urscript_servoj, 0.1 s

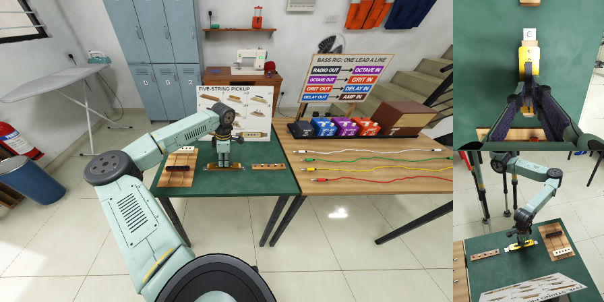R joints -43 93 85 103 85 94 38, 722 -77 38, 0 0 -100, -99 14 0, 11. Torso joints 619. Base. Camera 238 -13 549, 73 -12 -67, -16 -99 0
servoj([-0.7443, 1.6291, 1.4837, 1.7916, 1.4914, 1.6435, 0.6580])
rq_move(231)
set_torso([0.619])
set_base([0.000, 0.000, 0.0000])

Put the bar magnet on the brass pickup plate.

servoj([-0.7428, 1.6442, 1.4672, 1.7856, 1.4724, 1.6567, 0.6600])
rq_move(255)
